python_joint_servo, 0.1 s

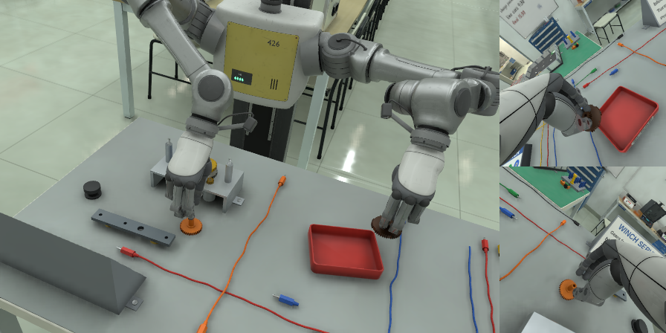R joints 120 32 -115 98 78 -54 102, 713 25 63, 0 0 -100, 100 -10 0, 24, tips 15 31 134, 26 71 136, 7 71 136, -10 43 71. L joints 67 83 -49 108 78 -70 38, 673 403 128, 0 0 -100, -100 10 0, 9, tips 16 -37 134, 26 -63 136, 7 -61 135, -11 -46 63. Torso joints 494. Camera 1286 244 648, -78 -15 -61, -27 96 11
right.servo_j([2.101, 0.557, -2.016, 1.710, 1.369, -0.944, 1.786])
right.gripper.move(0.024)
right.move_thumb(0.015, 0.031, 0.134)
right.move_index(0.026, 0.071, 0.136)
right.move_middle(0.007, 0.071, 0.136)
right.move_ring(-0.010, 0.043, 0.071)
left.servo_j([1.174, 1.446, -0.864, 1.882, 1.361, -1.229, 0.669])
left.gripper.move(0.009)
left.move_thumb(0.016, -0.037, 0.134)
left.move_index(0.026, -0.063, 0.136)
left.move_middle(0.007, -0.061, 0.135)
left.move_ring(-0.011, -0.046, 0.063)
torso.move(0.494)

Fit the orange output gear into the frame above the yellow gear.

right.servo_j([2.098, 0.556, -2.017, 1.710, 1.363, -0.942, 1.791])
right.gripper.move(0.023)
right.move_thumb(0.015, 0.031, 0.135)
right.move_middle(0.007, 0.070, 0.136)
left.servo_j([1.174, 1.445, -0.864, 1.881, 1.362, -1.229, 0.668])
left.gripper.move(0.000)
left.move_thumb(0.019, -0.043, 0.132)
left.move_index(0.025, -0.058, 0.134)
left.move_middle(0.007, -0.058, 0.134)
